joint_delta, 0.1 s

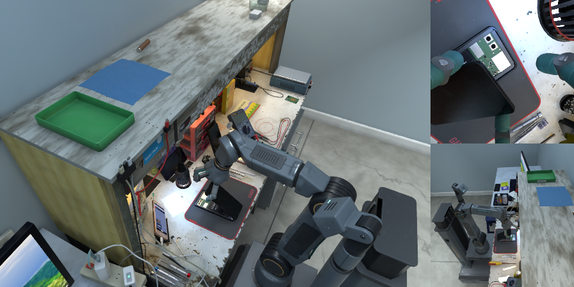R joints 8 -15 109 -20 81 26, 381 -33 848, 31 1 -95, 50 -85 16, 81, tips 0 -50 147, 39 23 146, -43 25 147. Torso joints 115. Camera 93 568 1689, 30 -67 -68, -89 -45 4

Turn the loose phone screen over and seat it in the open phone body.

R497519524524444524485t500502500i500500500m503497500
